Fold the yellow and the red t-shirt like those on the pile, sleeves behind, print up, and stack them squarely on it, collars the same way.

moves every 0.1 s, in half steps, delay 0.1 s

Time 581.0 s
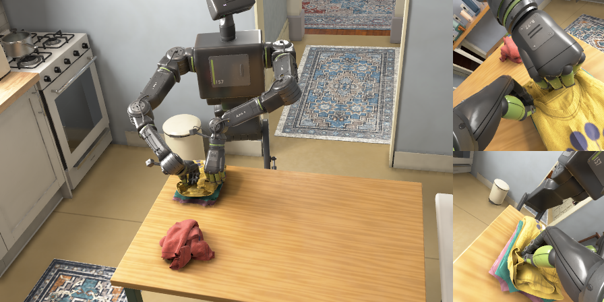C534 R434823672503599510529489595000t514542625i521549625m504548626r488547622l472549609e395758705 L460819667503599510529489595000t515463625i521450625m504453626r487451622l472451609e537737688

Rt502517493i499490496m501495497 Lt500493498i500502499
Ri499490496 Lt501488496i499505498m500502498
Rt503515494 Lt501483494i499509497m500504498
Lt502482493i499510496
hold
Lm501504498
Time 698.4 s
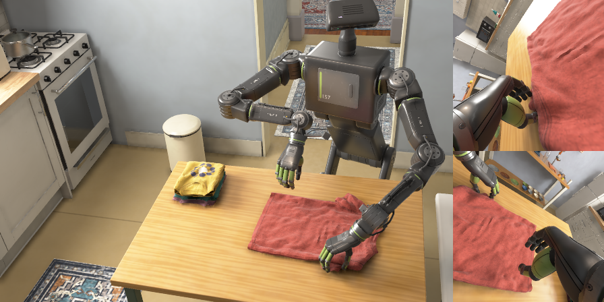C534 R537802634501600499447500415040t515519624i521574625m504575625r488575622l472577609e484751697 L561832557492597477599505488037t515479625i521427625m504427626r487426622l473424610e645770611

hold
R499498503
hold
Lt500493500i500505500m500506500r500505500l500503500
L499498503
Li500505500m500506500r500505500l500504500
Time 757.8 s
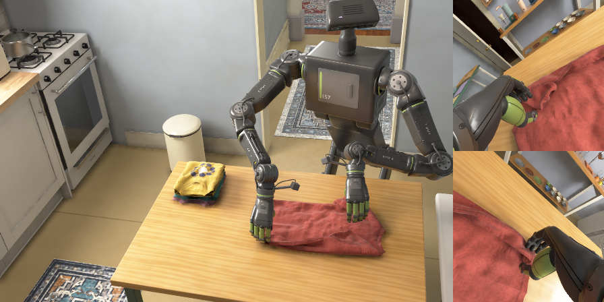C534 R510830599505599516471517406035t515522624i521572625m504572625r488573622l472574609e495760687 L581816599497599489511512599030t515476625i521431625m504431625r487430621l473428609e661789626

R505498518503500498500 L506486513504510499500
R506498520e492494503 L507488514505508497500
R505500521502500499500 L507490514505508497500
R504500524503500501500 L506490513504510499500
R507498524504500499500 L506492513504510499500
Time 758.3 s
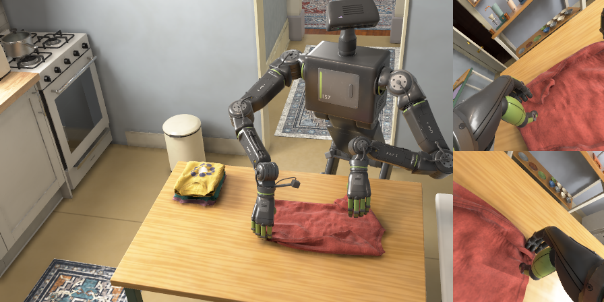C534 R512830604506598520472521406035t515522624i521572625m504572625r488573622l472574609e493759689 L583813603498600495520506598030t515476625i521431625m504431625r487430621l473428609e663787625

R507498524 L507492514505508497500
R506498527502500499500 L507494514505508497500
R508498529 L506496513506508498500
R505498518502500499500
L501496504500502500500
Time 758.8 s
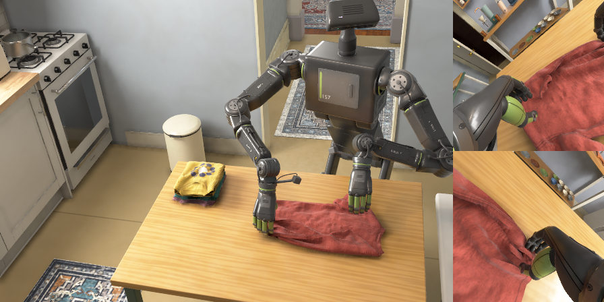C534 R514830610507597522472523407035t515522624i521572625m504572625r488573622l472574609e490758693 L585812606500600500528500596030t515476625i521431625m504431625r487430621l473428609e666785625

hold
hold
R499502503
R501504504
R499502503i501500500
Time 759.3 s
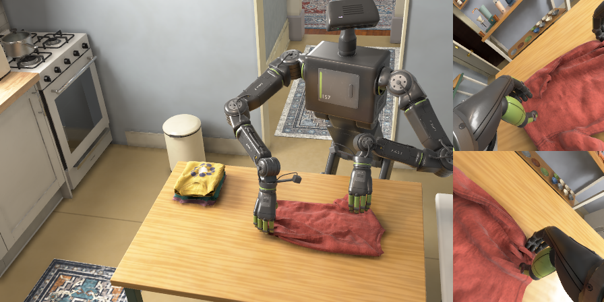C534 R514831611507597523472524407035t515522624i521572625m504572625r488573622l472574609e490759693 L585812606500600500529500596030t515476625i521431625m504431625r487430621l473428609e667785625

R498500501
R498500497
R497500492
R498498489
R495498486
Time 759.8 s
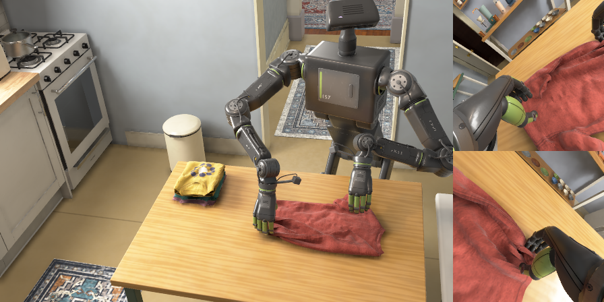C534 R514831610507597523472524407035t515522624i522571625m504572625r488573622l472574609e490759692 L585812606500600500529500596030t515476625i521431625m504431625r487430621l473428609e667785625

R493498483i499500500
R492498481i499500501
R491498477i499500500
R489498473
R490496471
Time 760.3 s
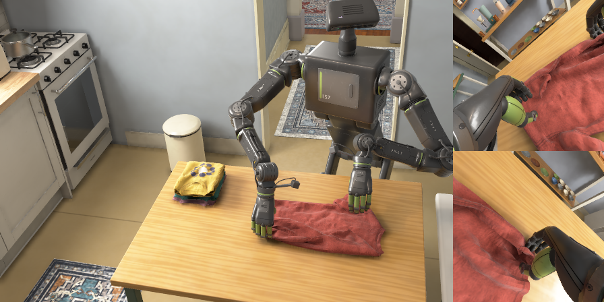C534 R512831604507597523472524407035t515522624i521572626m504572625r488573622l472574609e494759688 L585812606500600500529500596030t515476625i521431625m504431625r487430621l473428609e667785625

R490496471
R495498482
hold
L499498503
hold
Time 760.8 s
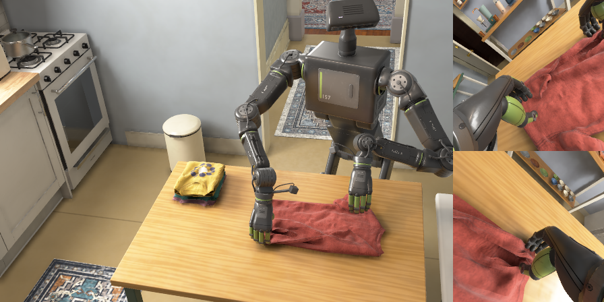C534 R510831598507597523472524407035t515522624i521571625m504572625r488573622l472574609e499760684 L585812606500600500529500596030t515476625i521431625m504431625r487430621l473428609e667785625

hold
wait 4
R499500503
R499502503
R500502500
R497500495
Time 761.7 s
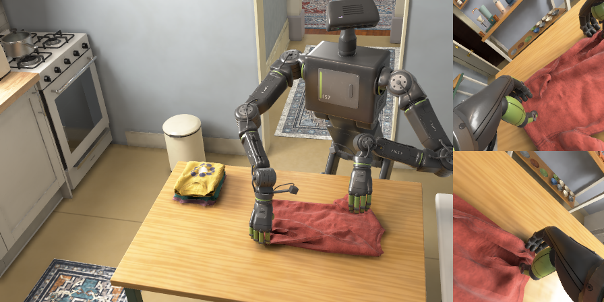C534 R510832598507597523472524407035t515522624i521571625m504572625r488573622l472574609e499760684 L585812606500600500529500596030t515476625i521431625m504431625r487430621l473428609e667785625

R494498487
R492498481i501501500
R491498477
R491498477
R491498480498500501500
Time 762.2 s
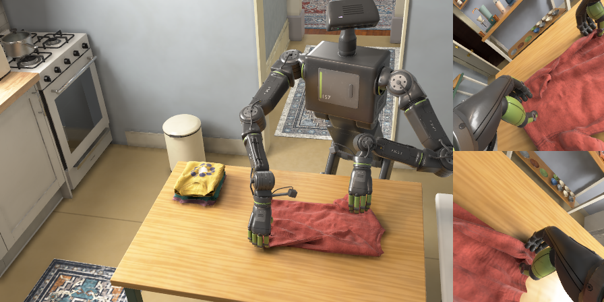C534 R508832593507597523472524407035t515522624i521571625m504572625r488573622l472574609e505761680 L585812606500600500529500596030t515476625i521431625m504431625r487430621l473428609e667785625

R493498483497500502500
R493498486494500502500i500501501
R493498486492500503500
R494500487492500503500
R495500486492500503500
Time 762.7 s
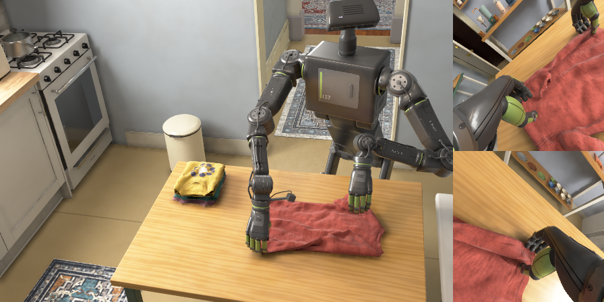C534 R506832587506598519472520406035t515522624i521572626m504572625r488573622l472574609e512761675 L585812606500600500529500596030t515476625i521431625m504431625r487430621l473428609e667785625

R494500487492500503500
R495500489492500503500i499502500
R497500495
hold
hold
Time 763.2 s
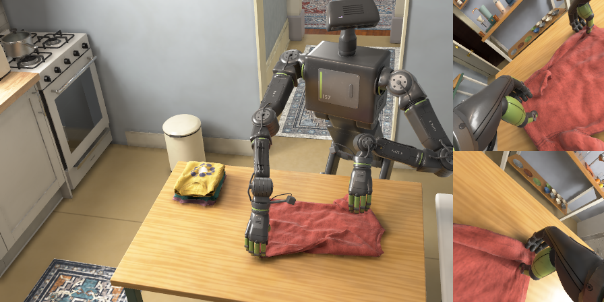C534 R505832583504599514471514405035t515522624i521572626m504572625r488573622l472574609e516761674 L585812606500600500529500596030t515476625i521431625m504431625r487430621l473428609e667785625

hold
hold
R498500501496500501500i501501500
R497500495491500501500
R495500493491500501500
R495500493492500503500i500502500
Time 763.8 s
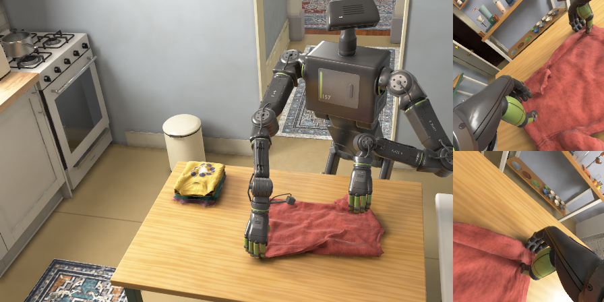C534 R505833582503599510471511405035t515522624i521571625m504572625r488573622l472574609e515762674 L585812606500600500529500596030t515476625i521431625m504431625r487430621l473428609e667785625

hold
hold
R499498503
hold
hold
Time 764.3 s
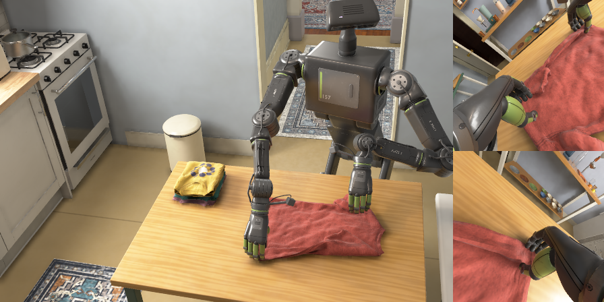C534 R504833581502600507471507405035t515522624i521572625m504572625r488573622l472574609e516762674 L585812606500600500529500596030t515476625i521431625m504431625r487430621l473428609e667785625

hold
R501488504496500501500t500504500i500496500m500496500r500495500l500495500
R501480504494500502500m500495500
R498480504494500502500t500504500i500495500m500495500r500495500l500495500
R499486503494500502500t500504500i500495500m500496500r500496500l500497500e483490507
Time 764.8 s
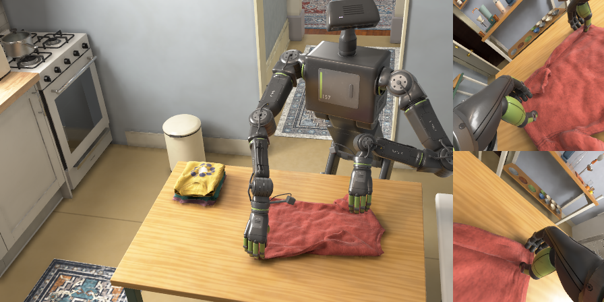C534 R504831580501600505471505404030t515524624i521570625m504569625r488569622l472571609e512762676 L585812606500600500529500596030t515476625i521431625m504431625r487430621l473428609e667785625

R501490502491500501500t500501500i500499500m500501500r500496500l500497500
R501494502491500501500t501509498i500495499m500497499r500495500l500495500
R498498501491500501500t500502500i500499500m500499500r500500499l500499500
R498500501492500503500t501507498i500496499m500497499r500501500l500501500
R498500501494500502500t501513496i500492498m500496499
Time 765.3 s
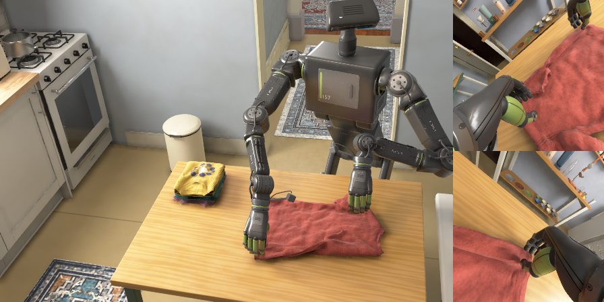C534 R503830579499600497471497404018t515531623i521564625m504565625r488563622l472565609e507761678 L585812606500600500529500596030t515476625i521431625m504431625r487430621l473428609e667785625

R499498503t500501500i500499500m500499500r500501500
Rt500503500i500499500m500499500
Rt499490503i500506502m500503501
Ri500504501
R499502503
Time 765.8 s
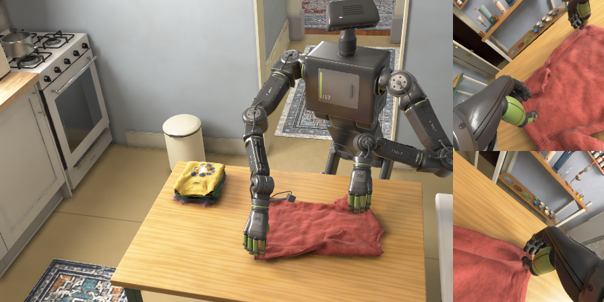C534 R503830579499600495471495404012t516536623i521562625m504563625r488565621l472567609e506761679 L585812606500600500529500596030t515476625i521431625m504431625r487430621l473428609e667785625

R499508503
R501512504
R501510504
R499510503
R499510503
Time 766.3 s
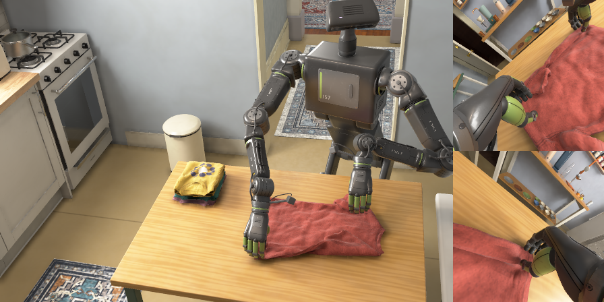C534 R503832579499600495471495404021t515529624i521565625m504565625r488565621l472567609e507763679 L585812606500600500529500596030t515476625i521431625m504431625r487430621l473428609e667785625

hold
R501506504
hold
hold
Rt501504500i500495500m500495500r500496500l500495500
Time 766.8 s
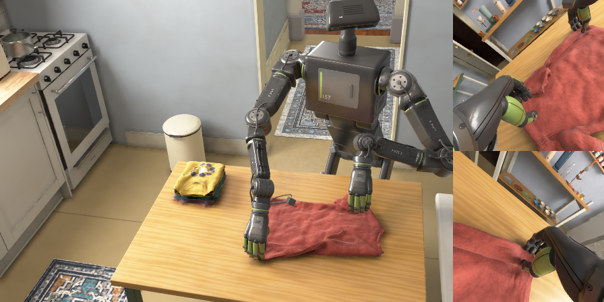C534 R503833579499600495471495404021t514529624i521565625m504565625r488565621l472567609e509763678 L585812606500600500529500596030t515476625i521431625m504431625r487430621l473428609e667785625

hold
R499506506t501504500i500495500m500495500r500496500l500495500
Rt500504500i500495500m500495500r500496500l500495500
Ri500495500m500495500r500496500l500495500
Rt500503500i500494500m500495500r500496500l500495500
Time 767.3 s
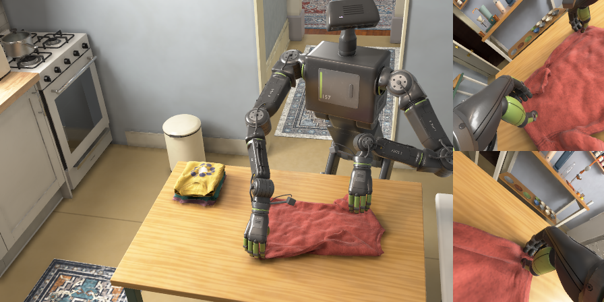C534 R503833579499600495471495404011t515533624i521558626m504558625r488560621l472560609e509763678 L585812606500600500529500596030t515476625i521431625m504431625r487430621l473428609e667785625

Rt500504500i500494500m500495500r500495500l500495500
Ri500494500m500495500l501495500
Rt501504500i500494499m500495500r500495500l501495500
R499506506t501505500i500494498m500495500r500495500l500495500
Rt501506500m500495500r500495500l500496500
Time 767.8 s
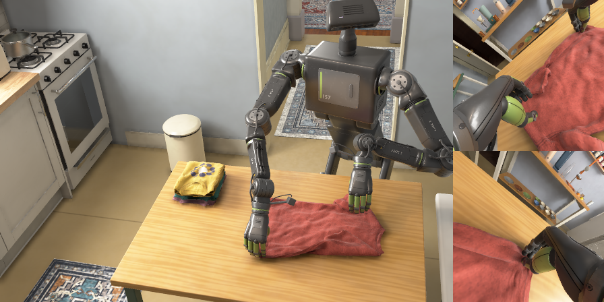C534 R503833579499600495471495404001t514535625i521550626m504551626r488553622l473553609e509763678 L585812606500600500529500596030t515476625i521431625m504431625r487430621l473428609e667785625

Rt502511497i499494498m500497499r500495500l500497500
Rt503522491i498488495m501494496
Rt504531486i497483492m501491495
Ri498483492
R499506506
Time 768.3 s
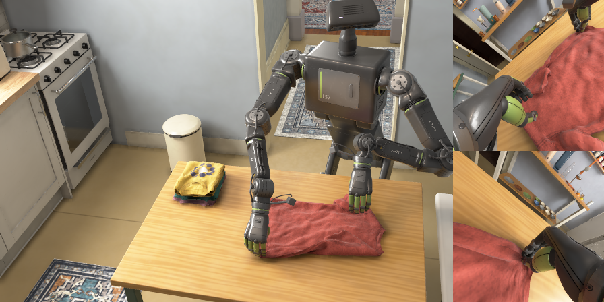C534 R503833579499600495471495404000t515537625i522549625m504548625r488547622l472549609e508763678 L585812606500600500529500596030t515476625i521431625m504431625r487430621l473428609e667785625

hold
R500506507
hold
hold
hold
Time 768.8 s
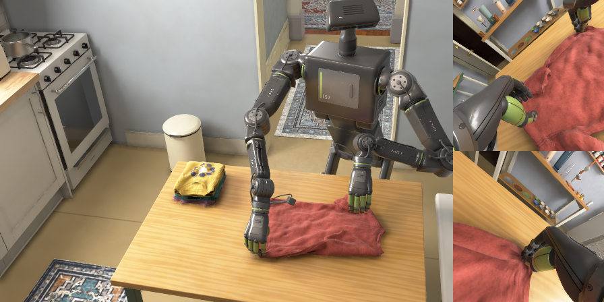C534 R503833579499600494471494404000t515538625i522549625m504547625r488547622l472549609e508763679 L585812606500600500529500596030t515476625i521431625m504431625r487430621l473428609e667785625

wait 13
R500492510492500503500
R502478513485500506500
R502472518480500506500
R506474520480500506500
R507478524480500506500
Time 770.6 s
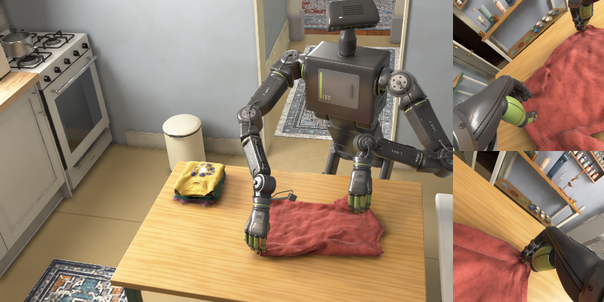C534 R503830581495599485471484406000t515539624i522549625m504547625r488547622l472549609e500762684 L585812606500600500529500596030t515476625i521431625m504431625r487430621l473428609e667785625

R508480526479500505500e467510537
R509482530477500506500
R509486530480500506500
R506492520488500503500
hold
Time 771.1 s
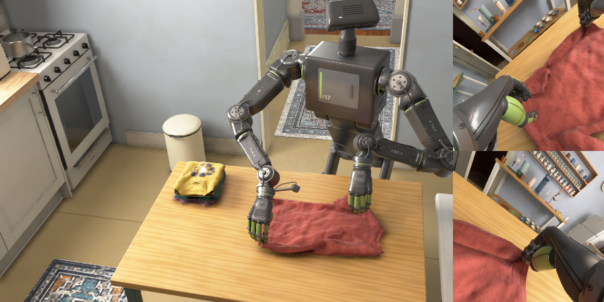C534 R505825587489593466473464411000t514542623i522548625m504547625r488547622l472549609e491767695 L585812606500600500529500596030t515476625i521431625m504431625r487430621l473428609e667785625

hold
hold
hold
hold
hold
R503498515492500503500
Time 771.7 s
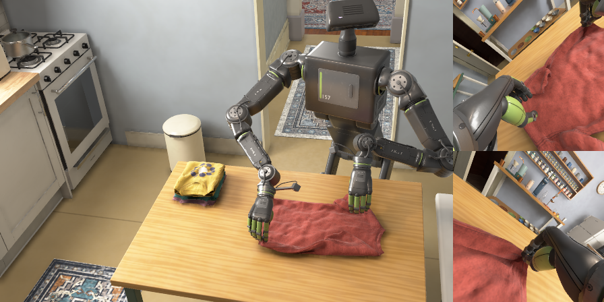C534 R506825587489593464473463411000t514542623i522548625m504547625r488547622l472549609e491768696 L585812606500600500529500596030t515476625i521431625m504431625r487430621l473428609e667785625

R506496527483500504500
R506498534482500505500
R505498533482500505500
R506500530482500505500
R508500529482500505500
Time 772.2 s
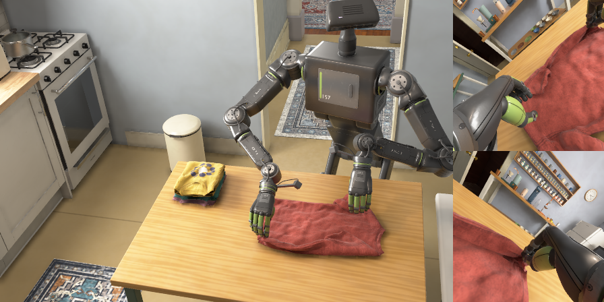C534 R507824593486587453474451417000t514542623i522548625m504547625r488547622l472549609e489774704 L585812606500600500529500596030t515476625i521431625m504431625r487430621l473428609e667785625

R506502527482500505500
R506506527483500507500e503526529
R506510527483500507500
R507514524483498504500
R506518523483498504500
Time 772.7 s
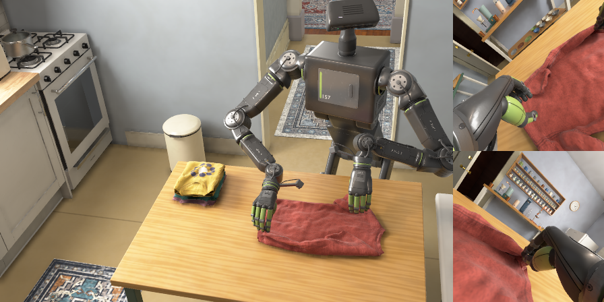C534 R509825600481577439478436426000t514542623i522548625m504547625r488547622l472549609e489783714 L585812606500600500529500596030t515476625i521431625m504431625r487430621l473428609e667785625

R503520522485500506500
R503512515
R502502506496500501500
hold
R501498502500500500500
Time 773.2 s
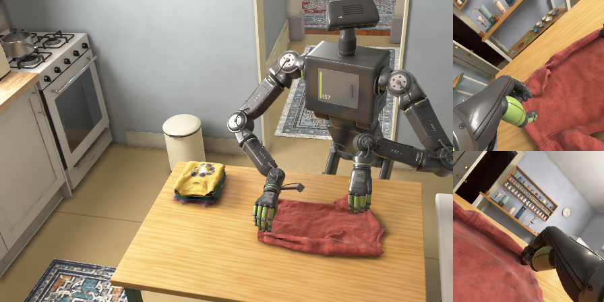C534 R509829604479569431480428434000t514542623i522548625m504547625r488547622l472549609e492789719 L585812606500600500529500596030t515476625i521431625m504431625r487430621l473428609e667785625

R501498502
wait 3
R501500504
R503502508
R501504509
R501504509
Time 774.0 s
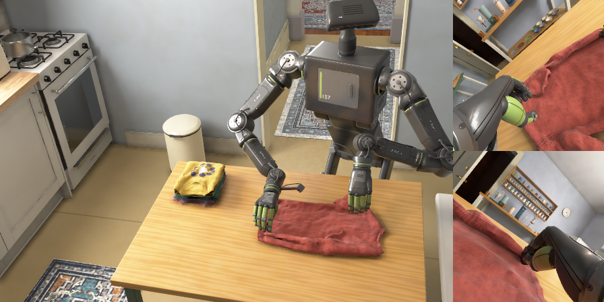C534 R510829604479569431480428434000t514542623i522548625m504547625r488547622l472549609e492789719 L585812606500600500529500596030t515476625i521431625m504431625r487430621l473428609e667785625

hold
hold
hold
hold
R501496502502500499500
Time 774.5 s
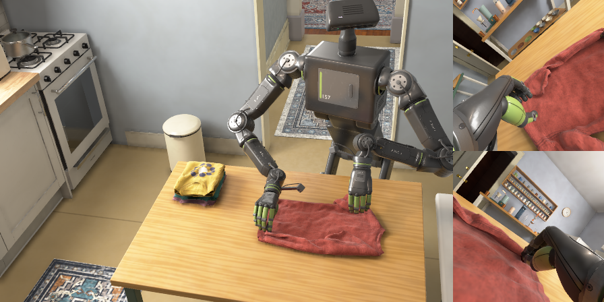C534 R510830605479569431480428434000t514542623i522548625m504547625r488547622l472549609e492790720 L585812606500600500529500596030t515476625i521431625m504431625r487430621l473428609e667785625

Rt503519491i498489495m501497497r500503501l499503500
R499496503503500501500t502502498i499503500m500509500r499510501l498511501
R501496504t501486501i501516501m500516501r499520500l500518501
R501494504502500499500t500480501i499518500m500519501r500516500l500517500
R502494506503500498500t500482502i499514501m501515500r501509499l501509499
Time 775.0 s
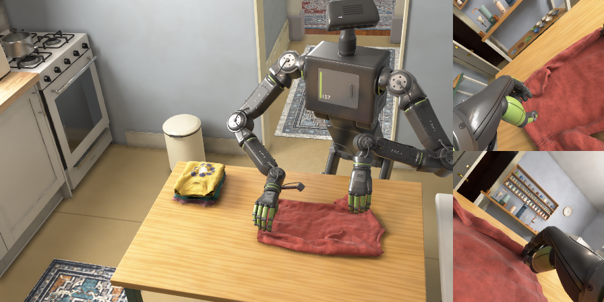C534 R510830605479571433480429432006t515537623i522556626m504559625r487561622l471562610e491789720 L585812606500600500529500596030t515476625i521431625m504431625r487430621l473428609e667785625

R503490508509500496500t500491501i499509500m500508500r501506500l501506499
R504488509517500496500l501504500
R507484510520500494500
R506484508520500494500t500501500
R506484501524500493500e482458474
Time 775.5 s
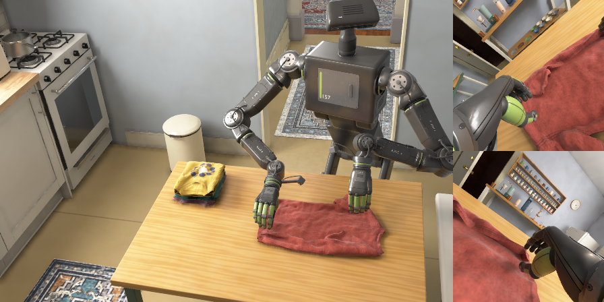C534 R511828608483580442477440424031t515524625i521569626m504570626r488569622l473571610e488785719 L585812606500600500529500596030t515476625i521431625m504431625r487430621l473428609e667785625

R507484493530500491500m500499500
R511482488532500490500
R513484487534500489500
R512482482534500489500
R514484481532500490500
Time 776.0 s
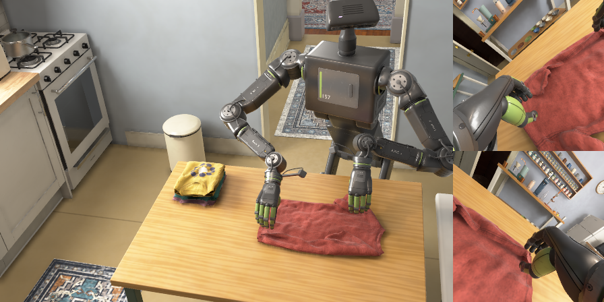C534 R514824605490594468473467410030t515525625i521569626m504569626r488570622l473572610e485773709 L585812606500600500529500596030t515476625i521431625m504431625r487430621l473428609e667785625

R512488482532502490500
R510490483532502490500
R511494485528500491500
R510496486523500491500
R507496486522500493500e523478460
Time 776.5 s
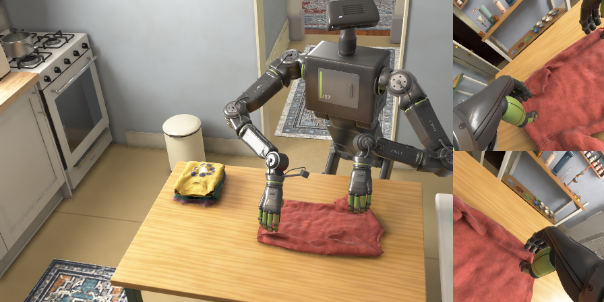C534 R518823601499600496471496404030t515525625i521569626m504569626r488570622l473572610e489763696 L585812606500600500529500596030t515476625i521431625m504431625r487430621l473428609e667785625

R505496487523500494500
R505498487523500494500
R507498488520500494500
R504498495
R500496500502500499500
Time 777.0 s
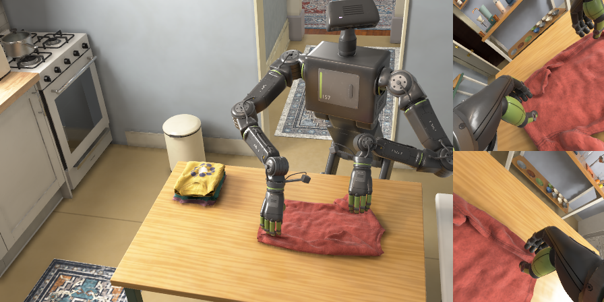C534 R520823598505599516472517406030t515525625i521569626m504569626r488570622l473572610e496759686 L585812606500600500529500596030t515476625i521431625m504431625r487430621l473428609e667785625

hold
R499498503
R507498500 L501498502
R535498488 L512498504500506500500
R564498476 L523498506500512500500
